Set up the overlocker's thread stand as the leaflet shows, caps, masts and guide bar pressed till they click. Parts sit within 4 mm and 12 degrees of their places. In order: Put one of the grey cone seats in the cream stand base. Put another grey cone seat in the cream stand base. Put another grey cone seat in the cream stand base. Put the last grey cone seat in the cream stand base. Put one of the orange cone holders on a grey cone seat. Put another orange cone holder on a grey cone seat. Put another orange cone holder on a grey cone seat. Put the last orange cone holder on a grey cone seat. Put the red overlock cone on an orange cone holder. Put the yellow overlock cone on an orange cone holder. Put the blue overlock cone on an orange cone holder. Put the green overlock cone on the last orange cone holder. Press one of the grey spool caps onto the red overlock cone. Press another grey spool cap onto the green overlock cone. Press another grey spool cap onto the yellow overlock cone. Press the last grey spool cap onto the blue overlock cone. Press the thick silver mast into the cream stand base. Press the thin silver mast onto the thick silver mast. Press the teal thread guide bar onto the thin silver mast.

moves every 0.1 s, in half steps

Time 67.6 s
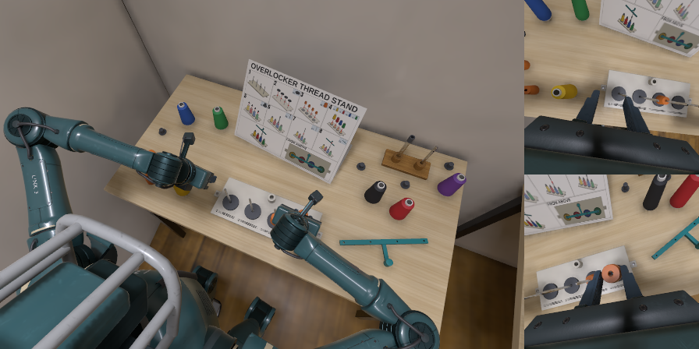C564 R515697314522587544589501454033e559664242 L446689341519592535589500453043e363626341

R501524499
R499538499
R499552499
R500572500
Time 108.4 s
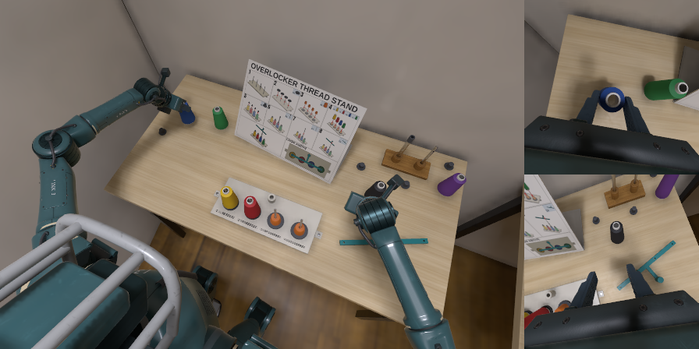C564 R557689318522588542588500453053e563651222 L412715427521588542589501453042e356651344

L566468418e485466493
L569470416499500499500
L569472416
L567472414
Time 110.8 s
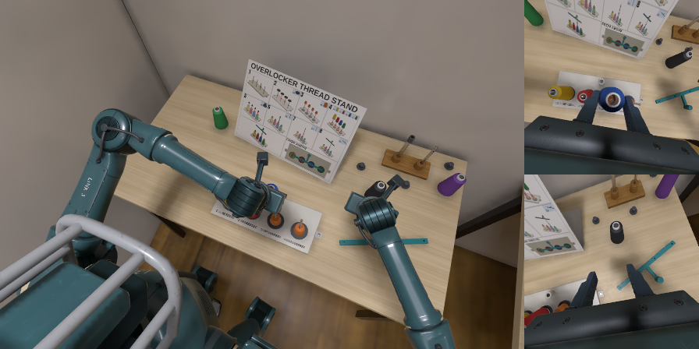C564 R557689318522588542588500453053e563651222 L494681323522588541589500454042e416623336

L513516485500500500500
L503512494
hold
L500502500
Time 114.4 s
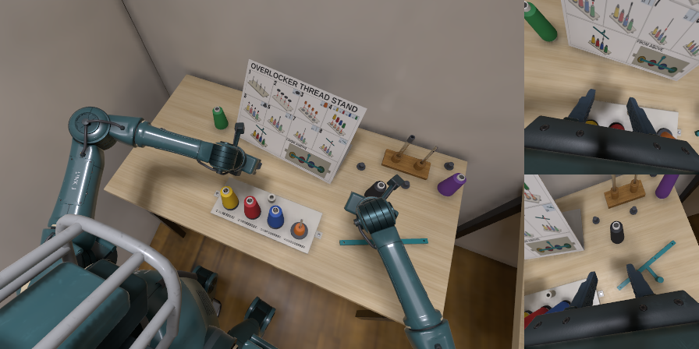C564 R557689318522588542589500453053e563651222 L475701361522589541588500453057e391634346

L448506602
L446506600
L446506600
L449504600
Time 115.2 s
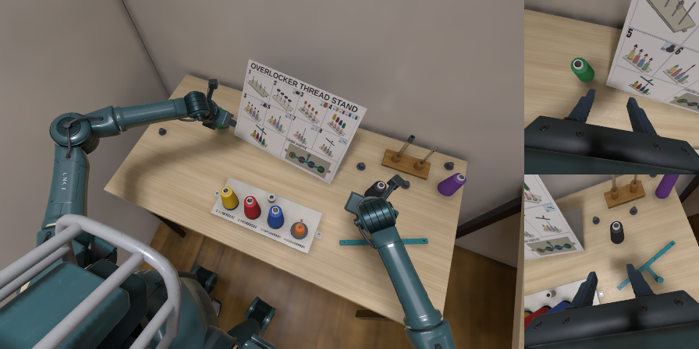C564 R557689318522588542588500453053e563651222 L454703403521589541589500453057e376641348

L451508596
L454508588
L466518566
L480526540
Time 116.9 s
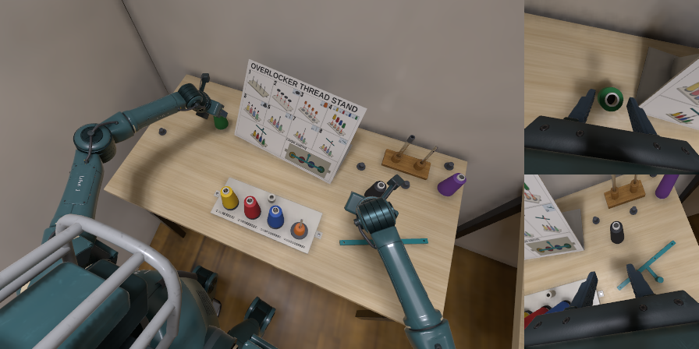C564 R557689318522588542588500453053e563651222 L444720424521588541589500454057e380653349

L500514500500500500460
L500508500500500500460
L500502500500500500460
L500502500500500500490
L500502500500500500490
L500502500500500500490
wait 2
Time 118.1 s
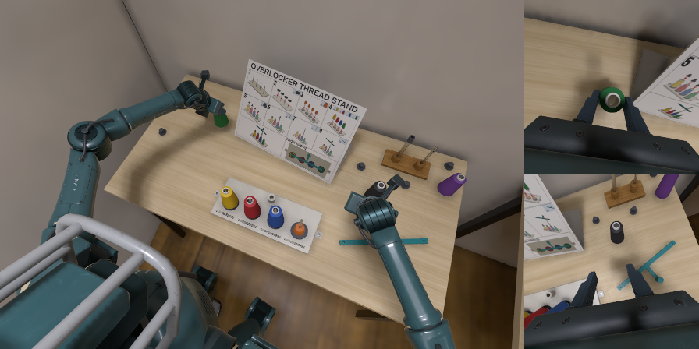C564 R557689318522588542588500453053e563651222 L446713420522588541588500453042e378649349

L553446417500504500500
L559458408500504500500e502458496
L562470405500504500500
L563474404499504499500
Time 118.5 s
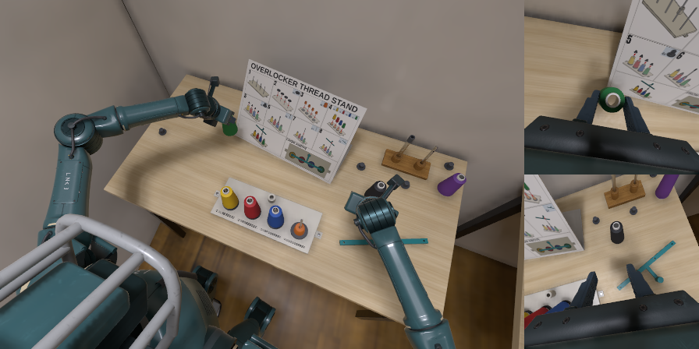C564 R557689318522588542588500453053e563651222 L458703402523588541587501450042e378641348

L562474405499504499500
L563472404500504500500
L563474404500506500500
L562474403e545470493
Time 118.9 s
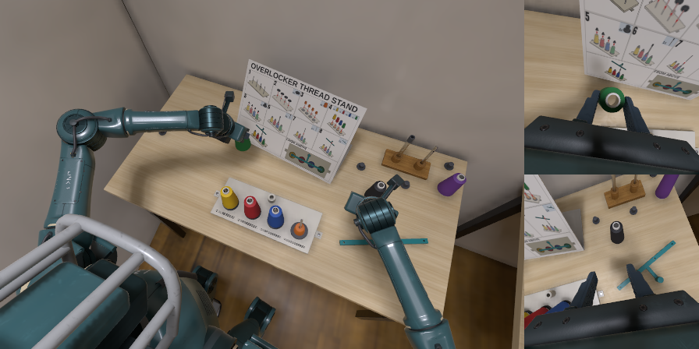C564 R557689318522588542588500453053e563651222 L471698382525588540585500448042e384636347

L561474404500504500500e551470490
L563474404500504500500e557472487
L562474405500504500500
L562474403500504500500
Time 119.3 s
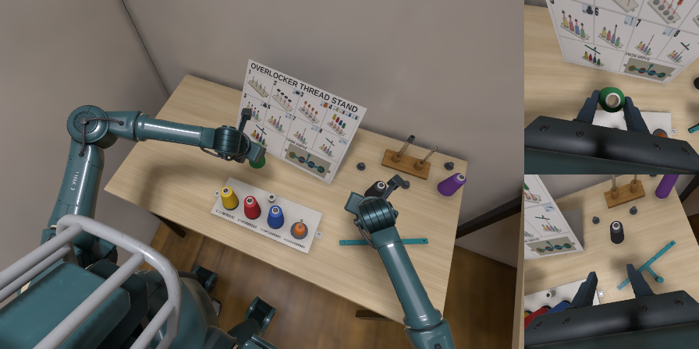C564 R557689318522588542588500453053e563651222 L482693364526588540584500446042e395630345

L561474404500504500500
L563474404499506499500
L562474405
L561474404500504500500e572474462
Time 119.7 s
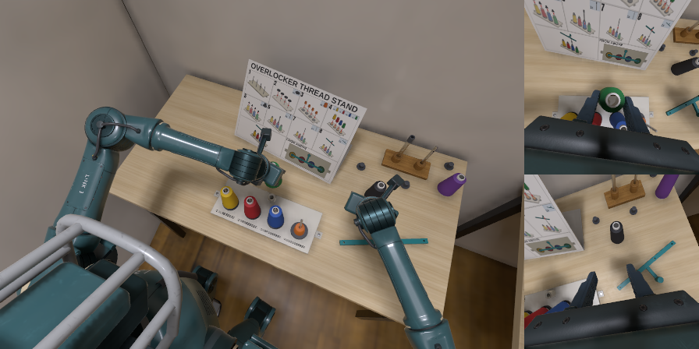C564 R557689318522588542588500453053e563651222 L496687342527588539582500443042e409627340

L561472404500504500500
L562474405500504500500
L561476407499506499500
L555482415
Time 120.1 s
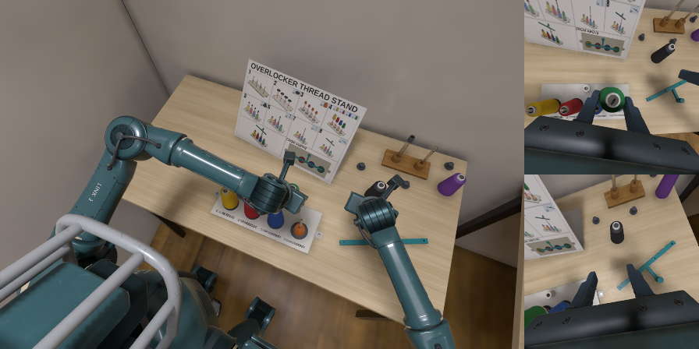C564 R557689318522588542588500453053e563651222 L509682322528588538580500440042e424623330

L543496435500504500500
L528512457
L513516479
L503512494
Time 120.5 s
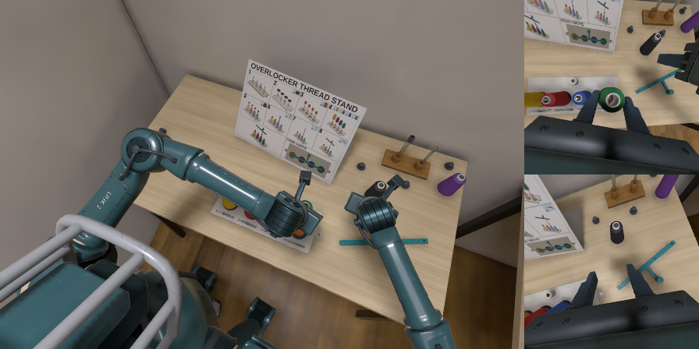C564 R557689318522588542588500453053e563651222 L515683312528588537579500439042e432623324

L500506500
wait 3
L499500501
hold
hold
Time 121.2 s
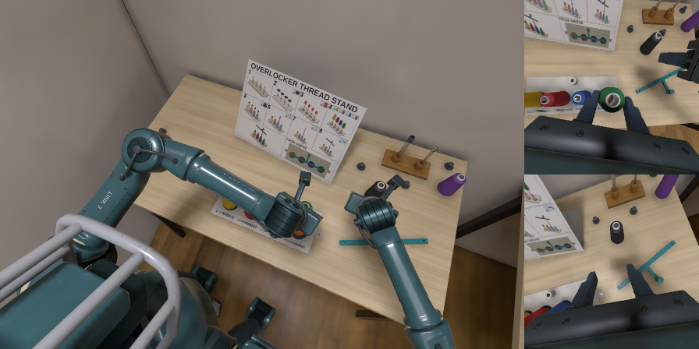C564 R557689318522588542588500453053e563651222 L515684312528588537579500439042e432624325

L500500500
hold
L500502500
L499510501499500499500
L499530501
L500554503
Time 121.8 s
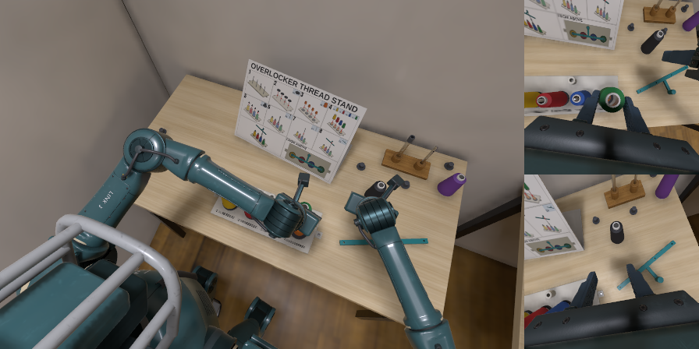C564 R557689318522588542588500453053e563651222 L515688312529588537579499439042e432625325

L500578500
L500592500
L500596500
L500592500
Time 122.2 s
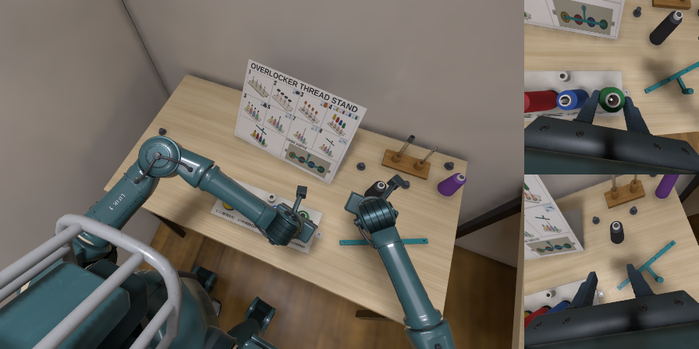C564 R557689318522588542588500453053e563651222 L515707312529588537579499439042e435634326

L500572500
L499550499
L500524497
L500510500500500500511
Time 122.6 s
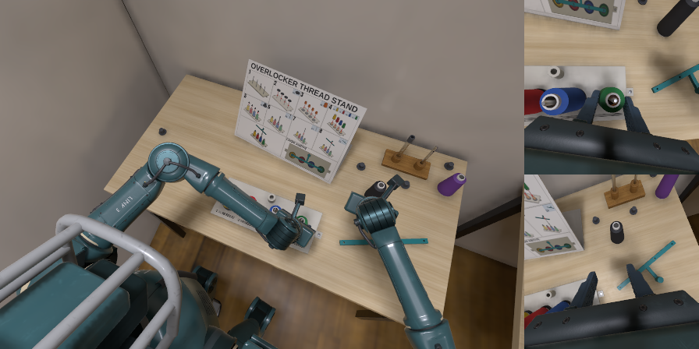C564 R557689318522588542588500453053e563651222 L515716312529588536579499439042e437640326

hold
L499502501
hold
hold
hold
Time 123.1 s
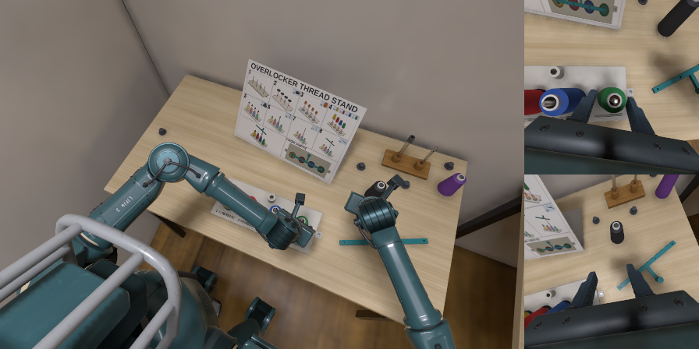C564 R557689318522588542588500453053e563651222 L515717312529588536579499439053e437640326

L501472499e497478497
L499442501
L488414508500498500500
L474410519500498500480
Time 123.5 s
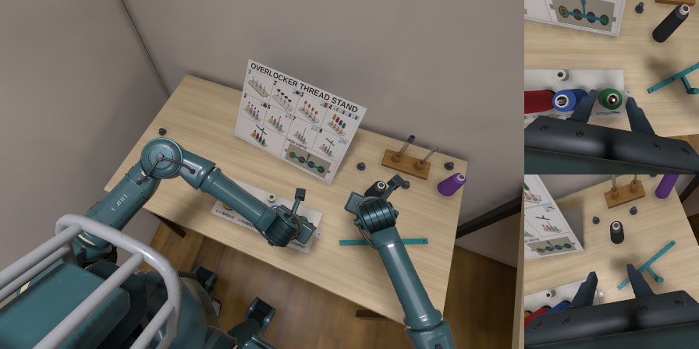C564 R557689318522588542588500453053e563651222 L514707313529588537579499439053e435634327

L451428541500498500500
L428460557499496501500
L413490568
L413510571501496501500
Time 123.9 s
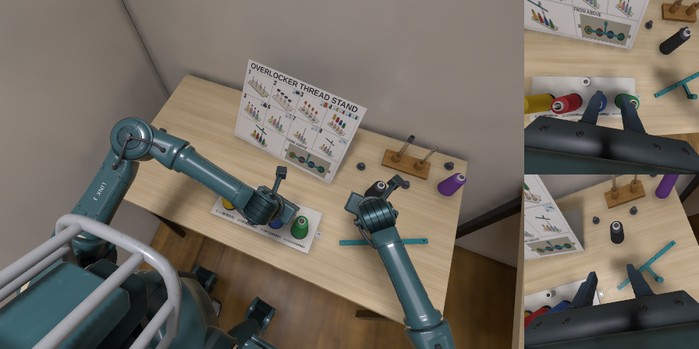C564 R557689318522588542589500453053e563651222 L503696321528589537581499441033e420627335

L413520571e411498540
L413522568500496500500e410500533
L412522570
L412522570499496501500
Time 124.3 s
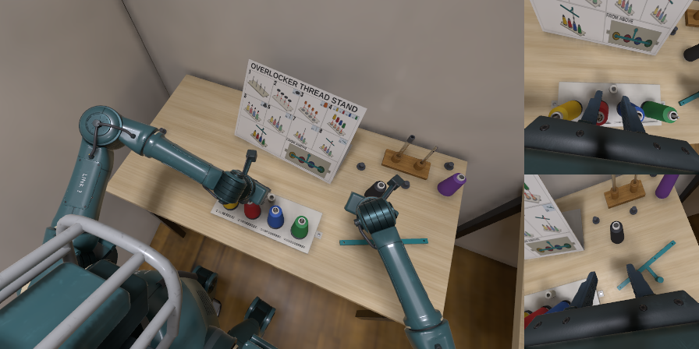C564 R557689318522588542589500453053e563651222 L483701338528588538582499443033e401628343

L412522570
L413522568501496501500e406512512
L412522570501496501500e408510505
L412522570e408514499
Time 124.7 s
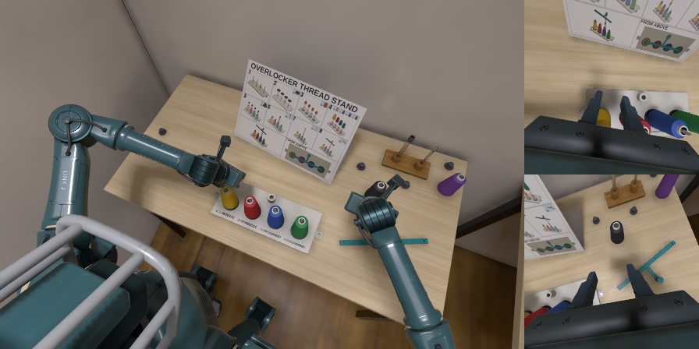C564 R557689318522588542589500453053e563651222 L464705353526588539583500445033e380631346

L413522568500496500500e407520495
L412522570e411520488
L412522570500496500500
L413522568
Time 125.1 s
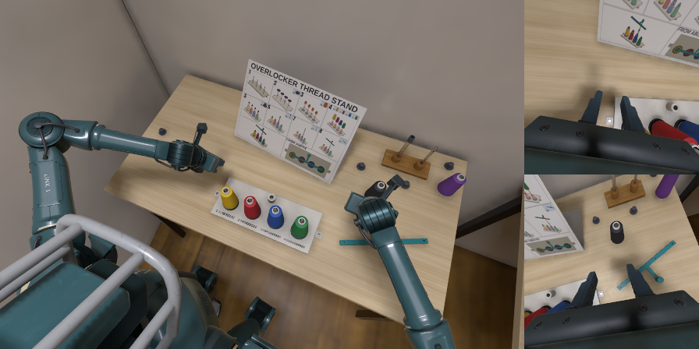C564 R557689318522588542589500453053e563651222 L446710367525588539584499447033e361635343

L413522568501496501500
L412522570
L413522571500496500500e437532474
L412522570499496501500e441530473
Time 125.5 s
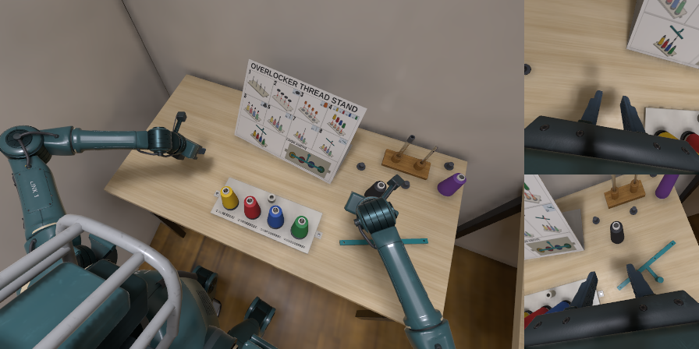C564 R557689318522588542589500453053e563651222 L430713380524588540585500448033e347641338

L410522568
L413520568500496500500
L413522568
L413522568501496501500
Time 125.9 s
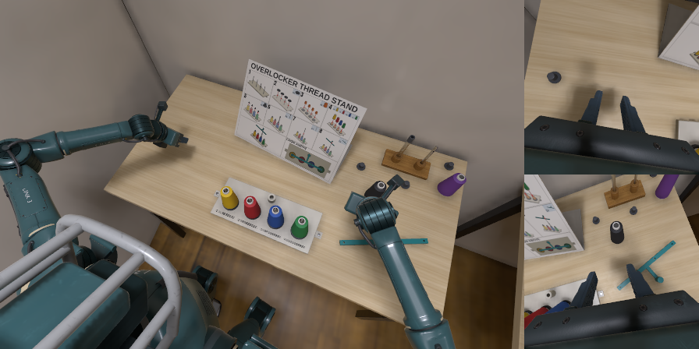C564 R557689318522588542588500453053e563651222 L410719396523589540587499450033e338646334

L412522570501496501500e485512490
L415520570e492508494
L416522566500498500500e497506497
L422524560501496501500
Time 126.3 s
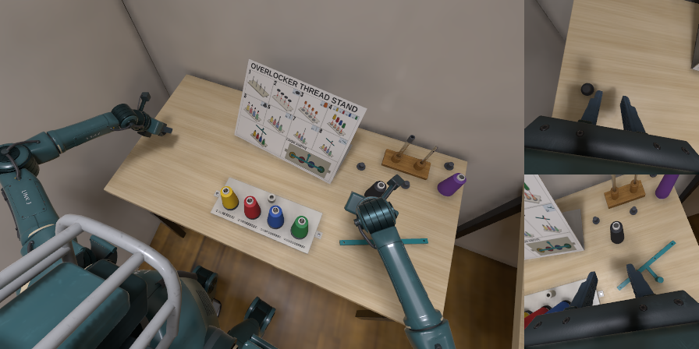C564 R557689318522588542588500453053e563651222 L392723410522589541588500452033e336648332

L444528545
L468532527
L487524512
L496514504
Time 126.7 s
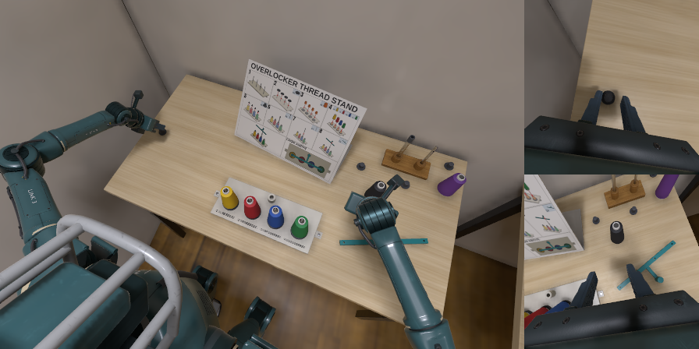C564 R557689318522588542588500453053e563651222 L384729417521589541589501453033e338651334

hold
L500502500
hold
hold
hold
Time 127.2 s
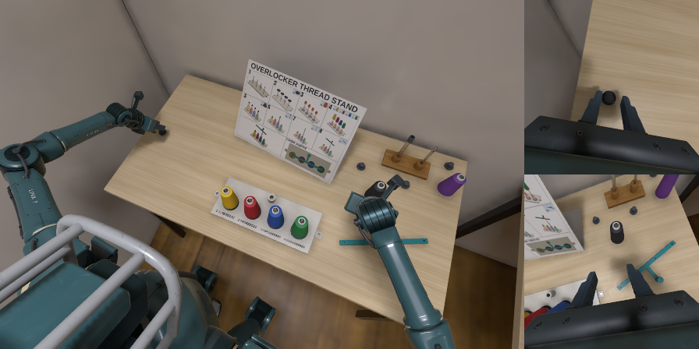C564 R557689318522588542588500453053e563651222 L384730417521588542589501454033e338651334

L499518501499500499500
L497534503
L497540503
L500528503501500499467
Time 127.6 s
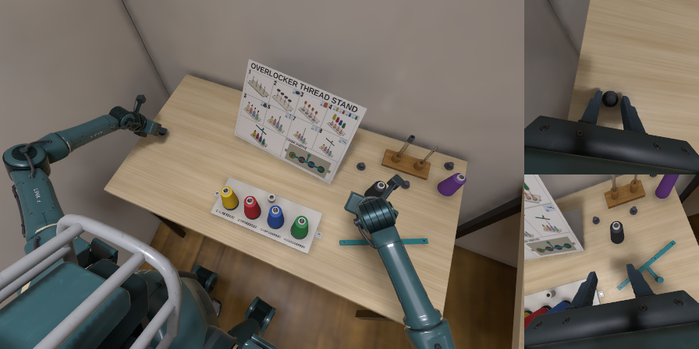C564 R557689318522588542588500453053e563651222 L383736418522589541589500454033e340653335

L500516500
hold
L500502500
hold
hold
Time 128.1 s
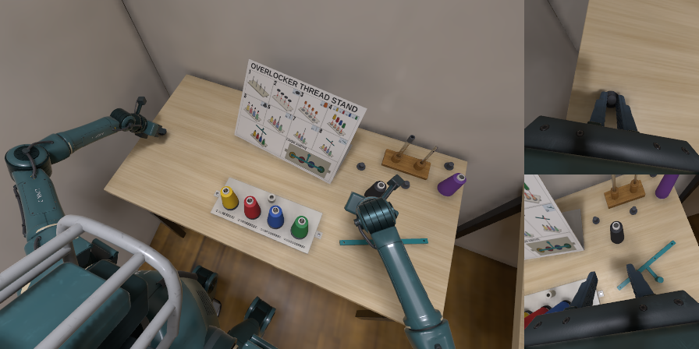C564 R557689318522588542588500453053e563651222 L383737418522588542589500454017e340654335

L509478495
L520456486
L550450469
L575460451
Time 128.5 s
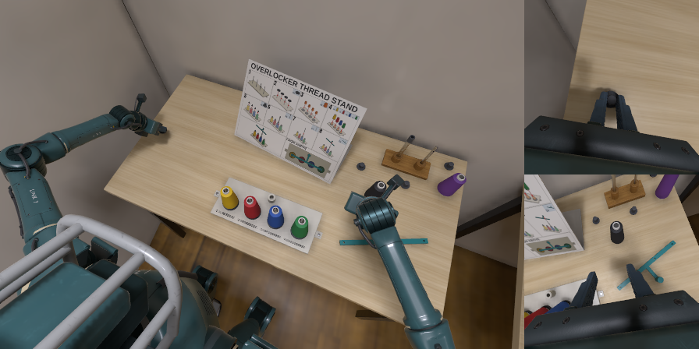C564 R557689318522588542588500453053e563651222 L388731415522588542589500454017e338651334

L591466444
L594468442
L594470442
L594470442
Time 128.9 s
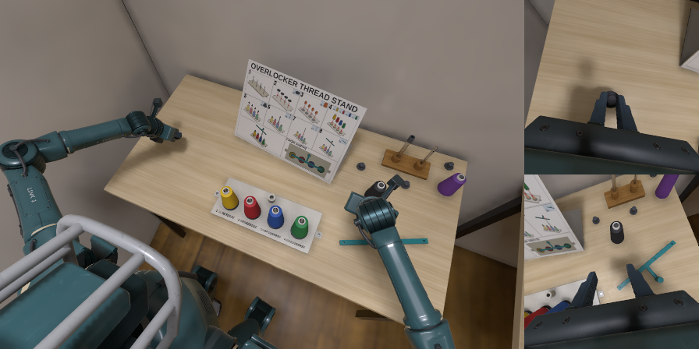C564 R557689318522588542588500453053e563651222 L405725404522588542589500454017e340648335

L592470443
L594472442
L591470439
L588470433
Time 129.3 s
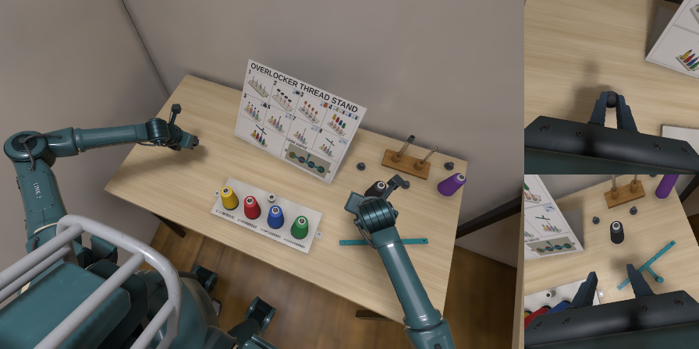C564 R557689318522588542588500453053e563651222 L426718390522588542589500454017e348645340

L584468432
L581470429e559476521
L577470424e559472519
L572470418e562474516
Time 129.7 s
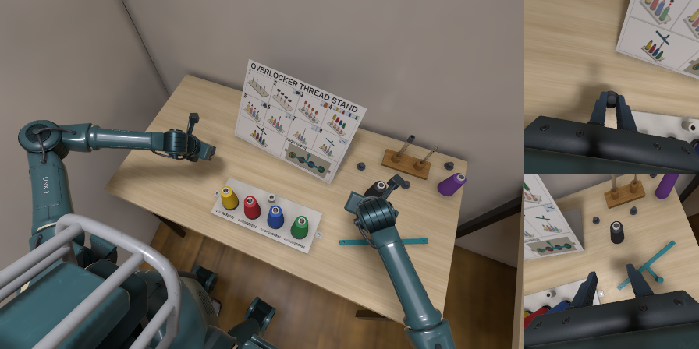C564 R557689318522588542588500453053e563651222 L443711375522588542589500454017e359641344

L569470416
L567470414
L565472411
L562472411e581472504
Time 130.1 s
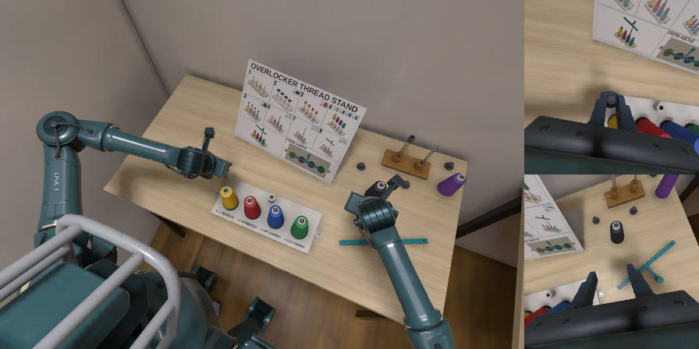C564 R557689318522588542588500453053e563651222 L457705357522588542589500454017e373637347

L563470413500500500500
L565470411
L563472413
L559478420
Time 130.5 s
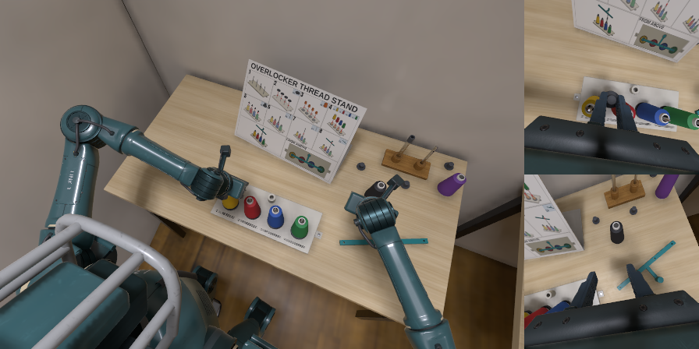C564 R557689318522588542588500453053e563651222 L470699338522588542589500454017e391631346

L544494442e570488484
L529512461
L512516483
L503512494
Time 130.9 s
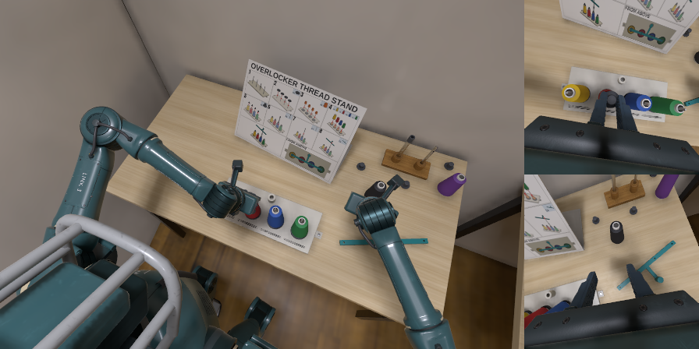C564 R557689318522588542588500453053e563651222 L476700329521588542589500454017e402630344

L500506500
hold
hold
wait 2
L500502500
